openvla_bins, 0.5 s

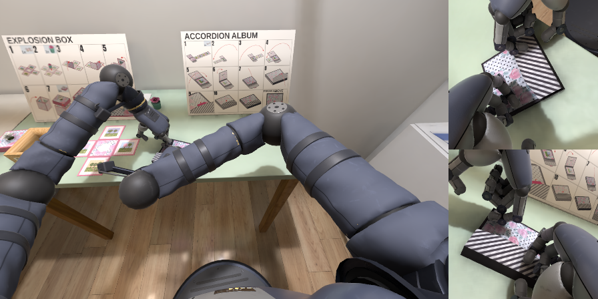R -158 56 553, -9 38 92, 32 -87 39, 11, tips 17 29 106, 17 66 109, 6 43 74, -10 40 66, -21 39 60. L -239 -21 597, -30 57 77, -93 -34 -12, 27, tips 17 -18 106, 16 -77 108, 6 -44 74, -10 -40 66, -21 -39 60. Head -10 50. Camera 468, 0 -65 -76

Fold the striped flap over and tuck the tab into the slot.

129 128 127 128 128 128 30 128 128 128 128 127 127 128 128 128 128 128 128 128 128 128 128 128 128 128 128 128 75 128 128 128 128 128 128 128 128 128 128 128 128 128 128 128 128 128
